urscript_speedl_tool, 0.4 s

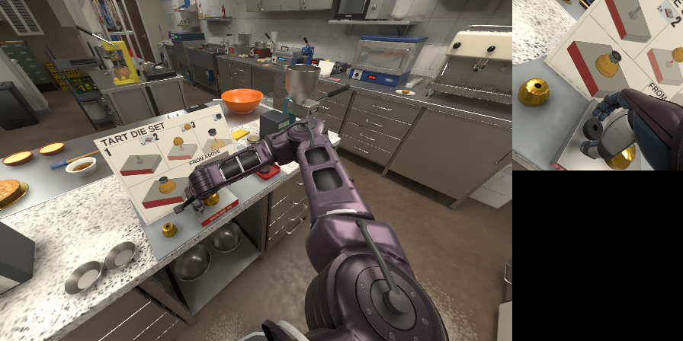R -198 476 368, 0 100 0, -66 0 75, 42, tips 13 13 104, 20 67 105, 5 67 105, -8 34 56, -18 33 50. Base. Head -43 41. Camera 533, 0 65 76, 100 0 0

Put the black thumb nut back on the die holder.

speedl(in_tool([0.000, 0.000, 0.000, 0.00, 0.00, 0.00]), a=5)
rq_move(184)
set_thumb([0.000, 0.019, 0.000])
set_index([0.000, -0.020, 0.000])
set_middle([0.000, -0.021, 0.000])
set_ring([0.000, 0.000, 0.000])
set_little([0.000, 0.000, 0.000])
set_base([0.000, 0.000, 0.000])
set_head([0.00, 0.00])
